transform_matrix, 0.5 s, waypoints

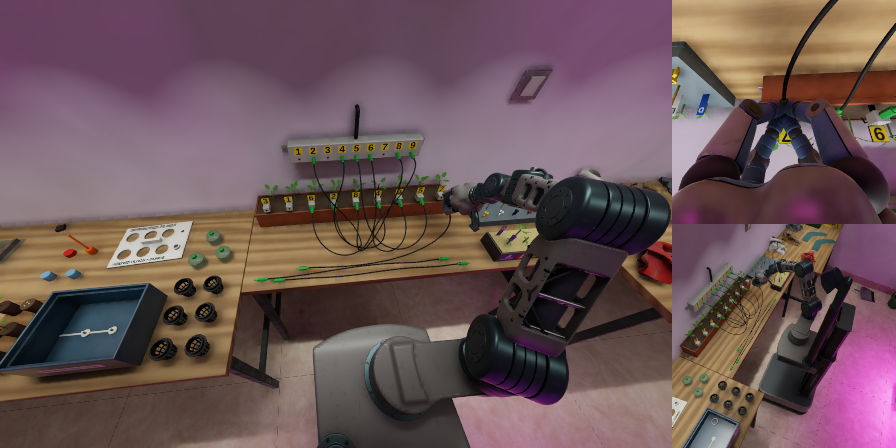R 552 -355 127, 59 -5 -81, 63 65 42, 0, tips 0 -12 160, 14 0 160, 0 7 157, -9 0 158. Base. Head -8 50. Camera 16 152 724, 64 -9 -77, -14 -99 0
matrix: -0.500 0.634 0.590 0.552 0.761 0.647 -0.050 -0.355 -0.413 0.424 -0.806 0.127; gripper: 0.000; thumb: 0.000 -0.012 0.160; index: 0.014 0.000 0.160; middle: 0.000 0.007 0.157; ring: -0.009 0.000 0.158
base: 0.000 0.000 0.000
head: -0.141 0.872

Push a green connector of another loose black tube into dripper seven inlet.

matrix: -0.495 0.635 0.593 0.563 0.763 0.645 -0.054 -0.355 -0.417 0.426 -0.803 0.125; thumb: 0.000 0.021 0.138; index: -0.030 0.000 0.125; middle: 0.000 -0.030 0.126; ring: 0.031 0.000 0.125
head: -0.141 0.871
